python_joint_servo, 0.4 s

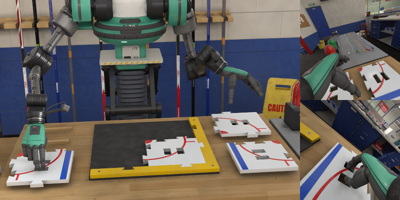R joints 33 38 -33 70 38 -45 14, 601 -336 37, 5 0 -100, 100 1 5, 27, tips 14 26 124, 23 67 125, 6 68 125, -10 40 66, -21 39 60. L joints 4 13 3 120 -35 -95 88, 447 414 189, 44 20 -88, 5 -98 -19, 96, tips 15 12 123, 21 -106 124, 4 -106 125, -13 -107 122, -28 -104 102. Torso joints 348. Base. Camera 1963 -50 785, -93 6 -36, 8 100 -2
right.servo_j([0.573, 0.670, -0.568, 1.220, 0.657, -0.794, 0.247])
right.gripper.move(0.027)
right.move_thumb(0.014, 0.026, 0.124)
right.move_index(0.023, 0.067, 0.125)
right.move_middle(0.006, 0.068, 0.125)
right.move_ring(-0.010, 0.040, 0.066)
right.move_little(-0.021, 0.039, 0.060)
left.servo_j([0.064, 0.235, 0.052, 2.089, -0.609, -1.652, 1.532])
left.gripper.move(0.096)
left.move_thumb(0.015, 0.012, 0.123)
left.move_index(0.021, -0.106, 0.124)
left.move_middle(0.004, -0.106, 0.125)
left.move_ring(-0.013, -0.107, 0.122)
left.move_little(-0.028, -0.104, 0.102)
torso.move(0.348)
base.move(0.000, 0.000, 0.000)

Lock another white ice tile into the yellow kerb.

right.servo_j([0.574, 0.658, -0.572, 1.196, 0.655, -0.775, 0.240])
right.gripper.move(0.004)
right.move_thumb(0.017, 0.045, 0.119)
right.move_index(0.022, 0.058, 0.123)
right.move_middle(0.006, 0.059, 0.122)
right.move_ring(-0.010, 0.040, 0.064)
right.move_little(-0.021, 0.039, 0.057)
left.servo_j([0.065, 0.235, 0.052, 2.087, -0.610, -1.652, 1.532])
